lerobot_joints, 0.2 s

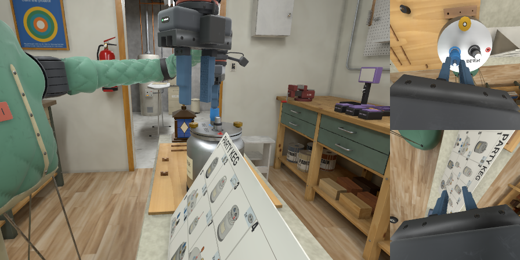R joints 145 38 -130 123 -54 70 112, 592 -135 1144, -1 0 -100, 75 67 0, 34. L joints 93 54 -78 120 99 -102 -124, 649 225 1075, 0 0 -100, -20 -98 0, 20. Torso joints 604. Base. Camera 598 -498 1189, -2 96 -27, 100 2 1
{"right_j1.pos": 145.1, "right_j2.pos": 37.9, "right_j3.pos": -129.6, "right_j4.pos": 123.3, "right_j5.pos": -54.0, "right_j6.pos": 70.1, "right_j7.pos": 112.0, "right_grip.pos": 31, "left_j1.pos": 93.3, "left_j2.pos": 54.0, "left_j3.pos": -77.8, "left_j4.pos": 120.0, "left_j5.pos": 98.9, "left_j6.pos": -101.7, "left_j7.pos": -124.2, "left_grip.pos": 19, "t1.pos": 603.9, "forward.pos": 0.0, "left.pos": 0.0, "turn_left.pos": 0.0}

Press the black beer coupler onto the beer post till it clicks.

{"right_j1.pos": 145.1, "right_j2.pos": 37.9, "right_j3.pos": -129.6, "right_j4.pos": 123.3, "right_j5.pos": -54.0, "right_j6.pos": 70.1, "right_j7.pos": 112.0, "right_grip.pos": 31, "left_j1.pos": 94.2, "left_j2.pos": 53.8, "left_j3.pos": -77.0, "left_j4.pos": 119.4, "left_j5.pos": 100.2, "left_j6.pos": -102.9, "left_j7.pos": -124.3, "left_grip.pos": 19, "t1.pos": 604.0, "forward.pos": 0.1, "left.pos": 0.0, "turn_left.pos": 0.0}
